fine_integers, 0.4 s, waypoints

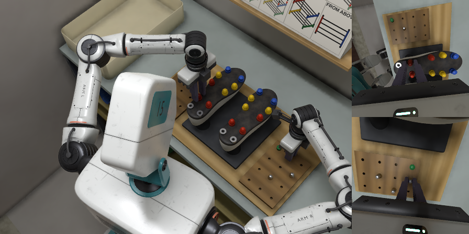R 485 -256 39, 0 0 -100, 97 -24 0, 16. L 471 96 185, 0 0 -100, 97 -24 0, 25. Base. Camera -190 -328 1344, 40 33 -85, 52 -85 -8
48500,-25590,3898,-24714,-19376,-25,1597,47073,9643,18454,-24705,-19401,13,2471,0,0,0

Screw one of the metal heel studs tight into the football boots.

48471,-25581,4262,-24669,-19465,-2,0,47011,9672,18887,-24654,-19403,22,3051,2,-3,6
